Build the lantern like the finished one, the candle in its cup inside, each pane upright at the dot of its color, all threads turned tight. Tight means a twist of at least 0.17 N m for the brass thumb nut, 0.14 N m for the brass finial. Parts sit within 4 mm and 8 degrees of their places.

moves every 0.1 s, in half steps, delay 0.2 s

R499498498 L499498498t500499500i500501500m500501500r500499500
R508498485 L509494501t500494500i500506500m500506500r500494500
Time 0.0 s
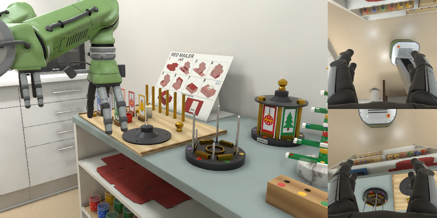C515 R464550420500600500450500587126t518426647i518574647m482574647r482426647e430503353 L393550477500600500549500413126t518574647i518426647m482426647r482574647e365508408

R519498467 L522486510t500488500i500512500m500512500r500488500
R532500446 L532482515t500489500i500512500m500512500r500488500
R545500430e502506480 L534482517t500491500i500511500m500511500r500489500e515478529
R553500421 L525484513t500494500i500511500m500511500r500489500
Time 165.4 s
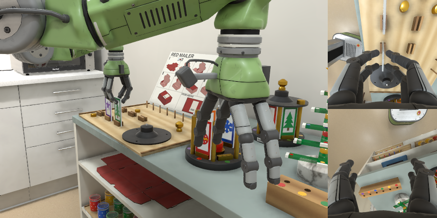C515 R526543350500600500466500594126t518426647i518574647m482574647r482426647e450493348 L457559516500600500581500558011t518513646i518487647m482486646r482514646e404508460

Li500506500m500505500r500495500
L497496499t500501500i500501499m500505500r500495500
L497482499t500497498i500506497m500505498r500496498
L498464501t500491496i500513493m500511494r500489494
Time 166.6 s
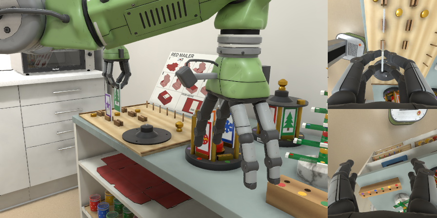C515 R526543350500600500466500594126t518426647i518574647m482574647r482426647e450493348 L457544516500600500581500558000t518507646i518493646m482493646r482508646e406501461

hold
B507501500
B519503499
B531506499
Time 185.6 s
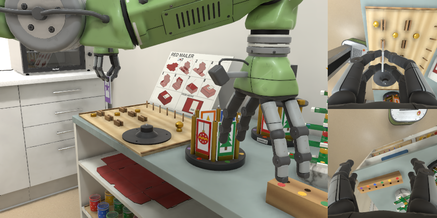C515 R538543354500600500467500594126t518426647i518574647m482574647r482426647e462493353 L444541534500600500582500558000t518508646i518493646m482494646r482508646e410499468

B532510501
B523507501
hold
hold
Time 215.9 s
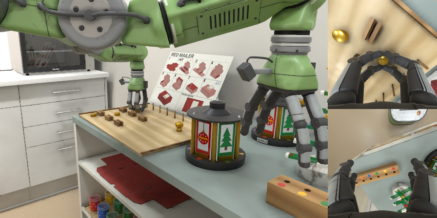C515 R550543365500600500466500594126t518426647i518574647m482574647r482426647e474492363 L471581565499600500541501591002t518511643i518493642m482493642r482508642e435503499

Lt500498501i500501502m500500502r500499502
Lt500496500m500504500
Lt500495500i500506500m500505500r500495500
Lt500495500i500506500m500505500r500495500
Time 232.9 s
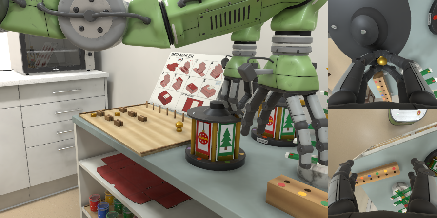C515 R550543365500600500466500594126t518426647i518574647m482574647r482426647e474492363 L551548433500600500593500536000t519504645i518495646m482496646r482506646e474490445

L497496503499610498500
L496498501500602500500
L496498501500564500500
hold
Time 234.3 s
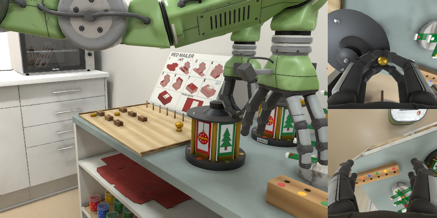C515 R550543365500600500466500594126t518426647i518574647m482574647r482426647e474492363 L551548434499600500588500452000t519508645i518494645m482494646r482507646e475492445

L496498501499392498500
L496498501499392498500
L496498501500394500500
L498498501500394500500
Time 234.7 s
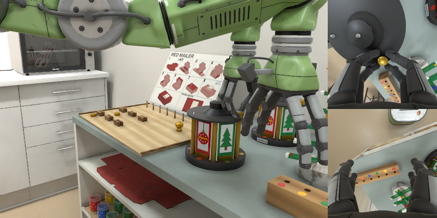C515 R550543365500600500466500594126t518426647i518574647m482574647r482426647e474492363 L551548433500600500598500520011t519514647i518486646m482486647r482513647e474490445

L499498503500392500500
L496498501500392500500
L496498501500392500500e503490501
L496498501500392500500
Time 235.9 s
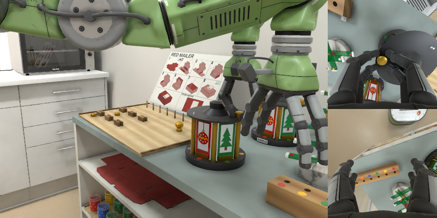C515 R550543365500600500466500594126t518426647i518574647m482574647r482426647e474492363 L551548434500600500408500540012t519514647i518486646m482486647r482514647e474480445

L496498501500394500500
L496498501500392500500
L496498501500392500500
L498496501499392498500
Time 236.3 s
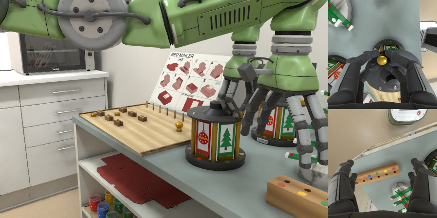C515 R550543365500600500466500594126t518426647i518574647m482574647r482426647e474492363 L551548434500600500408500461012t519514647i518486646m482486647r482514647e475475445

L496498501500392500500
L496500501500394500500
L496498501502394499500
L496498501502400499500
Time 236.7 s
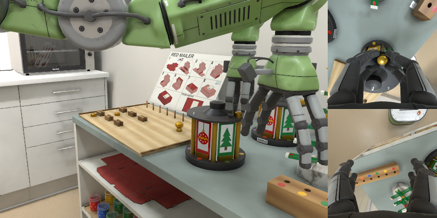C515 R550543365500600500466500594126t518426647i518574647m482574647r482426647e474492363 L551548434499600500465500406012t519514647i518486646m482486647r482514647e475474445

L496498501500436500500
hold
hold
hold
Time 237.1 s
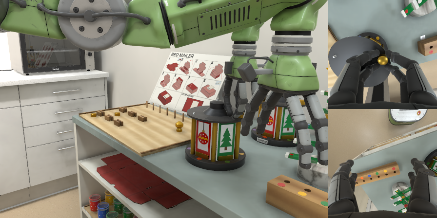C515 R550543365500600500466500594126t518426647i518574647m482574647r482426647e474492363 L551548434500600500531500405012t519514647i518486646m482486647r482514647e475474445

Lt500495500i500505500m500505500r500495500
hold
Lt500495500m500505500r500494500
Lt500495500i500505500m500506500r500494500
Lt500495500i500505500m500505500r500495500
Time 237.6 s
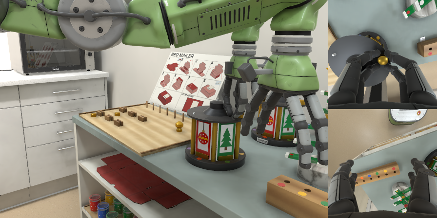C515 R550543365500600500466500594126t518426647i518574647m482574647r482426647e474492363 L551548434500600500532500405006t519510647i518489647m482489647r482511647e475474445

Li500505500
Lt500494497i500507497m500508496r500491496
Lt499487493i500518491m500519490r500481490
Lt499485493i500520490m500521489r500478489
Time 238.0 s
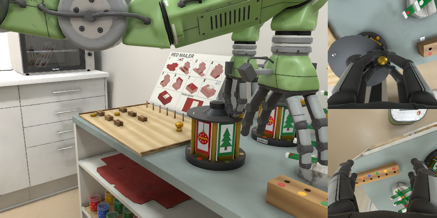C515 R550543365500600500466500594126t518426647i518574647m482574647r482426647e474492363 L551548434500600500532500405000t519506647i518493647m482494647r482506647e475474445

L496498501t499485493i500521489m500522489r500477488
L496498501500524500500t500483491i500524486m500525486r500474485
L496498501500568500500t500480489i500527483m500529483r500471482
L496498501499598498500
L496498501499608498500t499478487i500531480m500531479r500468479
L496498501500610500500t499477485i500534477m500534476r500465475
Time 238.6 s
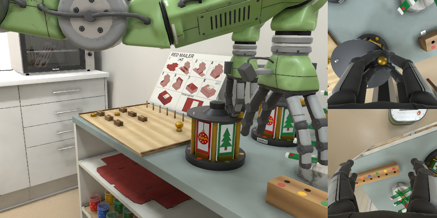C515 R550543365500600500466500594126t518426647i518574647m482574647r482426647e474492363 L551548434499600500509500400000t519504646i518494646m482495646r482505647e475475445

L496498501500610500500t499474483i500536474m500537473r500462472
L496498501498610501500i500537474
L494498502498610501500
L494498502500610500500
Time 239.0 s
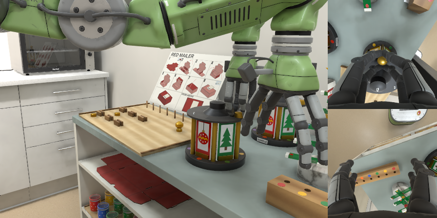C515 R551543365500600500466500594126t518426647i518574647m482574647r482426647e474492363 L551548434500600500433500425000t519504646i518494646m482496646r482505647e475478445

L496498501500610500500
L496498501500610500500
L496498501500610500500
L496498501500610500500
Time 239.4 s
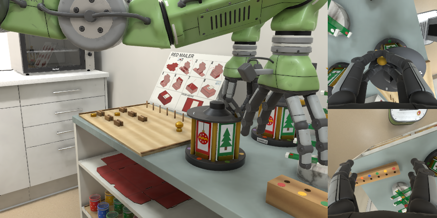C515 R551543365500600500466500594126t518426647i518574647m482574647r482426647e474492363 L551548433500600500401500488000t519503646i518494646m482496646r482505647e475481445

L496498501498610501500
L496498501498610501500
L496498501500610500500
L496498501499608498500
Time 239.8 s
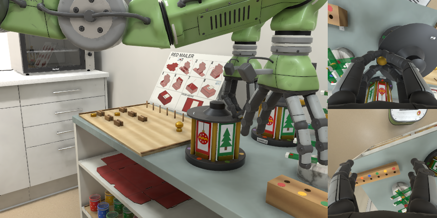C515 R550543365500600500466500594126t518426647i518574647m482574647r482426647e474492363 L551548433500600500424500565000t519503646i518494646m482496646r482505647e475484445

L496498501499608498500
L494498502500610500500
L496498501500610500500
L496498501500610500500
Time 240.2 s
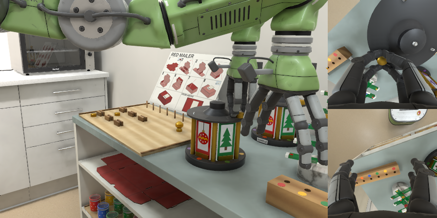C515 R550543365500600500466500594126t518426647i518574647m482574647r482426647e474492363 L551548433500600500506500600000t519503646i518494646m482496646r482505647e474487445

L494498502500610500500
L496498501500610500500
L496498501500610500500
L494498502500610500500
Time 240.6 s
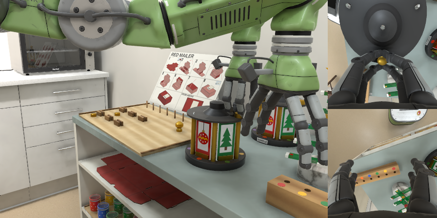C515 R550543365500600500466500594126t518426647i518574647m482574647r482426647e474492363 L551548433500600500578500563000t518503646i518494646m482496646r482505647e475490445

L496498501499610498500
L496498501499610498500
L496498501500610500500
L496498501500584500500
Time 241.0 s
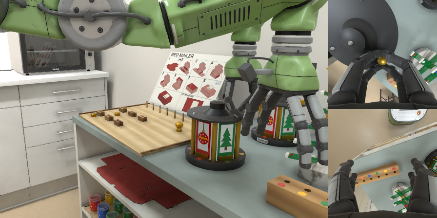C515 R550543365500600500466500594126t518426647i518574647m482574647r482426647e474492363 L551548433500600500599500485000t519503646i518494646m482496646r482505647e475492445

L496498501500540500500
Lt500477485i500534476m500534476r500465475
Lt500482489i500527483m500527483r500471482
L496498501500500500500
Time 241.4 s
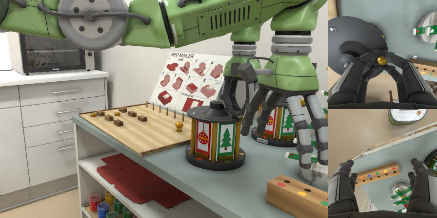C515 R550543365500600500466500594126t518426647i518574647m482574647r482426647e474492363 L551548433500600500574500432000t519503646i518494646m482496646r482505647e475493445

hold
hold
L496498501500488500500t499484491i500525485m500525485r500474484
L496498501500472500500t499494496i500512493m500512493r500487492
L496498501499440498500t500506500i500498499m500496499r500503499
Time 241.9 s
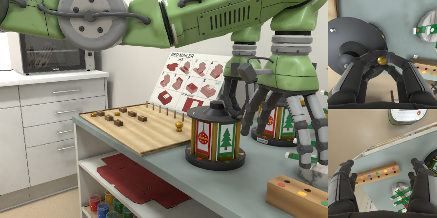C515 R550543365500600500466500594126t518426647i518574647m482574647r482426647e474492363 L551548433500600500574500433000t519504646i518494646m482496646r482505647e475493445

L496498501499408498500t500509500i500492500m500491500r500509500
L496498501500394500500i500492501
L498496501500392500500r500507501
L499498503500392500500
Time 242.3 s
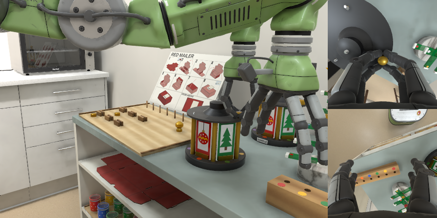C515 R550543365500600500466500594126t518426647i518574647m482574647r482426647e474492363 L551548433500600500598500479004t519511646i518491646m482490646r482510646e474492445

L497498503500392500500r500501500
L496498501500394500500
L496498499500394500500
L496498501500392500500
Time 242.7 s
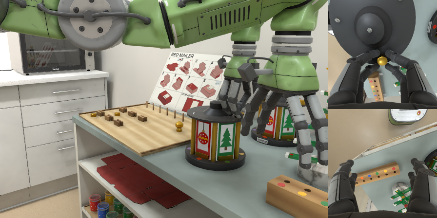C515 R550543365500600500466500594126t518426647i518574647m482574647r482426647e474492363 L551548434500600500582500557011t519514646i518487646m482486646r482514647e474489445

L496498501500392500500
L496498501500392500500e504490501
L498498501500392500500
L499498503500392500500
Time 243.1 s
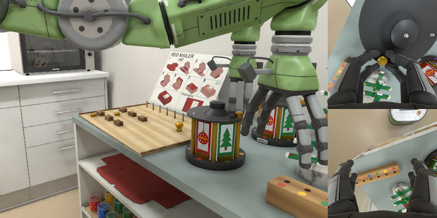C515 R550543365500600500466500594126t518426647i518574647m482574647r482426647e474492363 L551548433500600500516500599011t519514646i518487646m482486646r482514647e474486445

L497498503500392500500
L496498501499394498500
L496498501500394500500
L496498501500392500500
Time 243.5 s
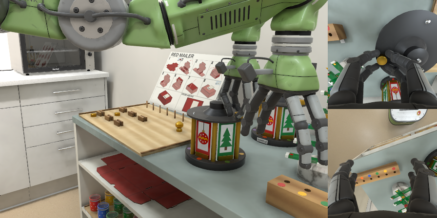C515 R550543365500600500466500594126t518426647i518574647m482574647r482426647e474492363 L551548434499600500447500585011t519514646i518487646m482486646r482514647e475483445

L496498501500392500500
L496498501500392500500
L498498501500392500500
L498498501500394500500
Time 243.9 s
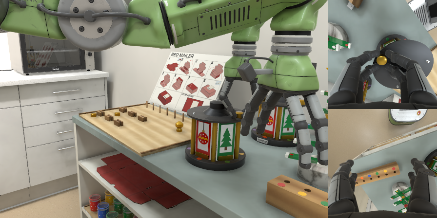C515 R550543365500600500466500594126t518426647i518574647m482574647r482426647e474492363 L551548434499600500402499521011t519514646i518487646m482486646r482514647e475479445

L496498501500394500500
L496498501502392499500
L496498501501392497500
L496498501499394498500
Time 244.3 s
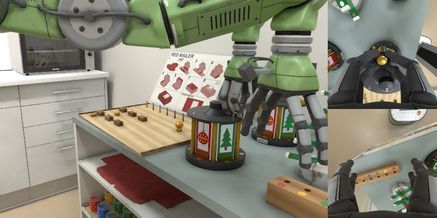C515 R550543365500600500466500594126t518426647i518574647m482574647r482426647e474492363 L551548434499600500424499435011t519514646i518487646m482486646r482514647e475474445

L496498501500392500500
L496498501500392500500
L496500501500400500500
L496498501500438500500
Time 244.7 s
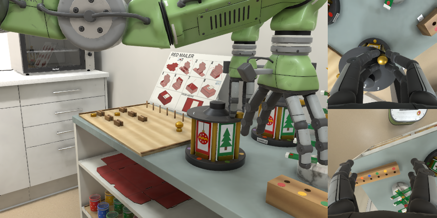C515 R550543365500600500466500594126t518426647i518574647m482574647r482426647e474492363 L551548433500600500495500400011t519514646i518487646m482486646r482514647e475474445

L496498501500478500500
L496498501
hold
Lt500498500i500502500m500502500r500497500
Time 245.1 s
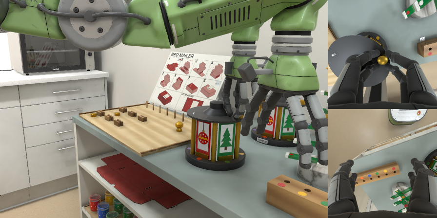C515 R550543365500600500466500594126t518426647i518574647m482574647r482426647e474492363 L551548433500600500532500405011t519514646i518487646m482486646r482514647e475474445

Lt500496500i500505500m500505500r500495500
Lr500495500
Lt500496500i500505500m500505500r500495500
Lt500496500i500505500m500505500r500495500
Lt500496500i500505500m500505500r500495500
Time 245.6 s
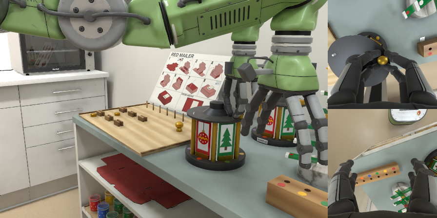C515 R550543365500600500466500594126t518426647i518574647m482574647r482426647e474492363 L551548433500600500532500405006t519511646i518489647m482489647r482511647e475474445

Lt500496500
Lt500495498i500508496m500508496r500492496
Lt500488494i500519490m500518490r500481490
Lt500486493i500521489m500520489r500479489
L496498501500506500500
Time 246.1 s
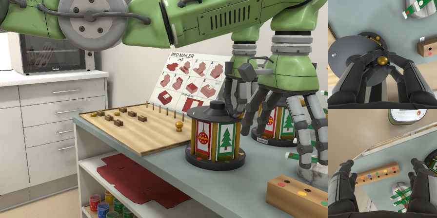C515 R550543365500600500466500594126t518426647i518574647m482574647r482426647e474492363 L551548434500600500532500405000t519507647i518494647m482494647r482506647e475474445

L496498501500544500500t499485492i500523487m500523488r500477487
L496498501500586500500t499482490i500526484m500526485r500473484
L496498501499606498500t499481490i500528483m500528484r500471483
L496498501499610498500t500479488i500531480m500531481r500468480
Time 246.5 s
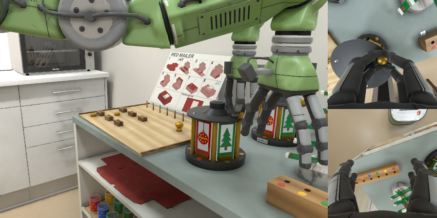C515 R550543365500600500466500594126t518426647i518574647m482574647r482426647e474492363 L551548434500600500510500400000t519505646i518495646m482495646r482505646e475474445

L496498501500610500500t500477486i500535476m500534477r500465476
L496498501500610500500t500475484i500538473m500536474r500462473
L496498501500610500500
L496498501500610500500
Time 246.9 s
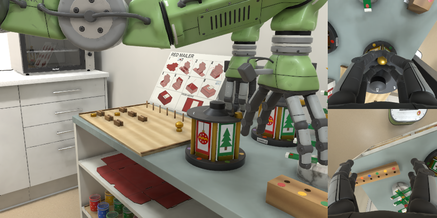C515 R550543365500600500466500594126t518426647i518574647m482574647r482426647e474492363 L551548434500600500434500425000t519504646i518495646m482496646r482505646e474478445

L496498501500610500500i500537473
L496498501498610501500m500536473
L496498501500610500500
L496498501500610500500
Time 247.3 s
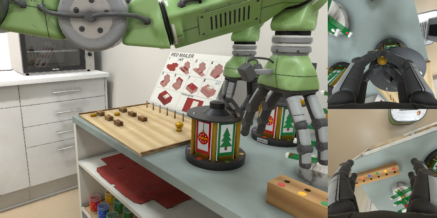C515 R550543365500600500466500594126t518426647i518574647m482574647r482426647e474492363 L551548433500600500400500498000t519504646i518495646m482496646r482505646e474481445

L496498501500610500500
L496498501500610500500
L496498501500610500500
L496498501500610500500
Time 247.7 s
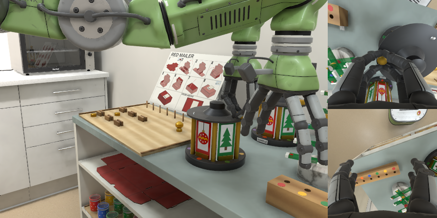C515 R550543365500600500466500594126t518426647i518574647m482574647r482426647e474492363 L551548433500600500431500572000t519504646i518495646m482496646r482505646e474484445

L496498501500610500500
L496498501500608500500
L496498501500608500500
L496498501500610500500
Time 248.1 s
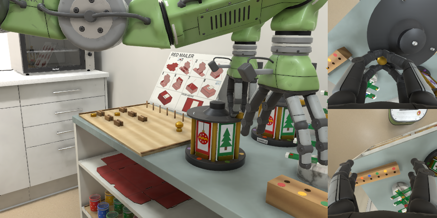C515 R550543365500600500466500594126t518426647i518574647m482574647r482426647e474492363 L551548433500600500507500600000t519504646i518495646m482496646r482505646e475487445

L496498501500610500500
L494498502500610500500
L494498502500610500500
L497498503500610500500
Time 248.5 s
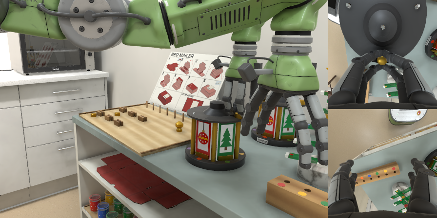C515 R550543365500600500466500594126t518426647i518574647m482574647r482426647e474492363 L551548433500600500578500563000t519504646i518495646m482496646r482505646e475489445

L497498503500610500500
L497498503500610500500m500536474
L496498501500610500500
L496498501498602501500
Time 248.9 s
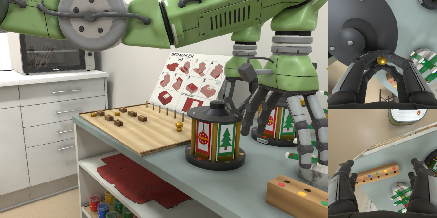C515 R550543365500600500466500594126t518426647i518574647m482574647r482426647e474492363 L551548433500600501600500495000t519504646i518495646m482496646r482505646e475492445

L497498503497564499500
L497498503499522498500
Lt499478486i500534476m500533477r500465476
Lt499476485i500536475m500535475r500464474
